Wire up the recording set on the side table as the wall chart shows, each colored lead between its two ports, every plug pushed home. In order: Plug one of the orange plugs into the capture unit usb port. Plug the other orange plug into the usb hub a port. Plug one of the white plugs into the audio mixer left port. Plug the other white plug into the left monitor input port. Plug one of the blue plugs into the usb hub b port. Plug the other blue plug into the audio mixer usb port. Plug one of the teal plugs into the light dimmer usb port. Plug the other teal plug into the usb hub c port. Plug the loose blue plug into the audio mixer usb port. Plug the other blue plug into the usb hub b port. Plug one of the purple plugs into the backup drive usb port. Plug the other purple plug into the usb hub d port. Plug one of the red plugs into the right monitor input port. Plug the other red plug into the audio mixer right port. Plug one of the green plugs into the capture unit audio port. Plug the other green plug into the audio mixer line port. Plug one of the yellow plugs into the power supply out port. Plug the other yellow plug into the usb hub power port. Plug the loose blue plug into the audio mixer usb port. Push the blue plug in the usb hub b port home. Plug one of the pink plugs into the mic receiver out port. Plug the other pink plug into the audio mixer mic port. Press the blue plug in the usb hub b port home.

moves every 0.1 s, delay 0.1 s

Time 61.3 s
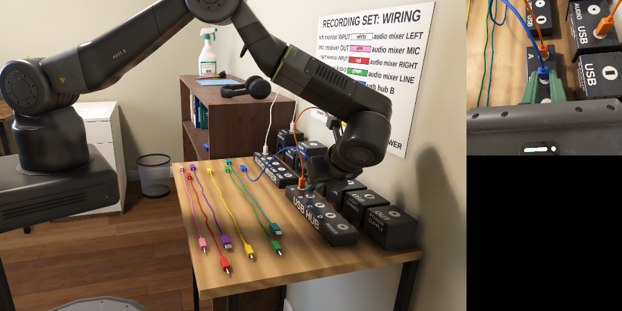C520 R548585433481570568596500526015e491482417

R499502500
R499503500
R499504500
R499504500
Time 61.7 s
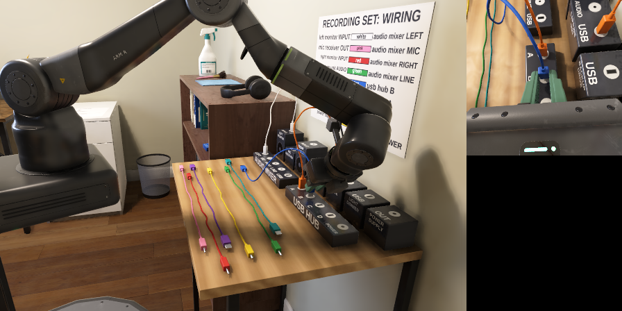C520 R548587433481570568596500526015e492483417

R499505500
R499506500
R498506500
R498507500
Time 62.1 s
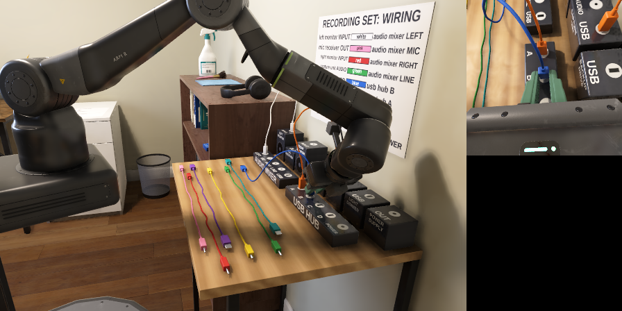C520 R548588433481570569596500527015e492485416

R498508500
R499509500499500500500
R499509500
R499499500500500500500
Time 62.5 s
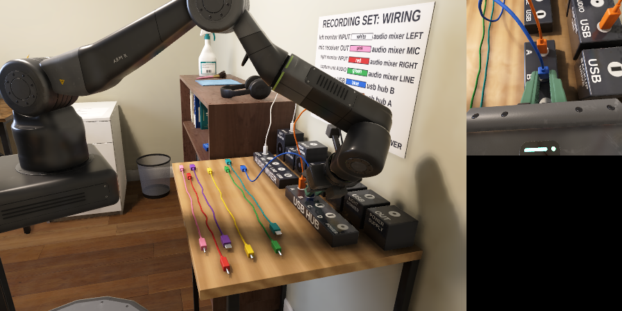C520 R548589433481569570596500527015e493486416

R499499500498500500500
hold
hold
hold
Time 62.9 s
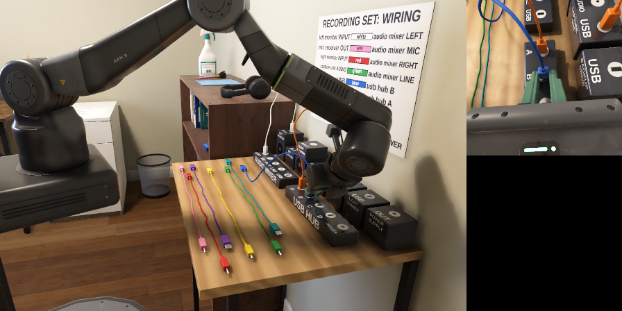C520 R548589433481570569596500527015e493486416

R499500500
R499500500500500499514
R499500500499501499512
R499500500499501500500
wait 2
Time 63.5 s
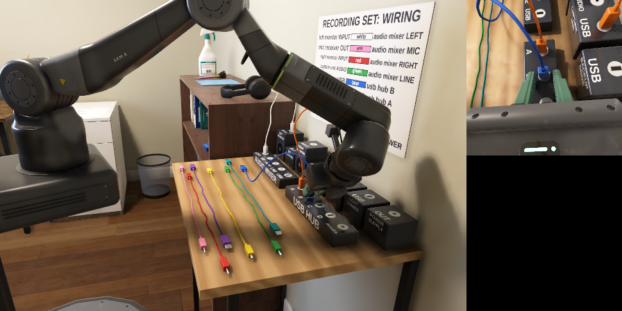C520 R548590433481570569597500526029e493485416

R499495497
R501490492500500500497
R502480482
R503472473500501501500
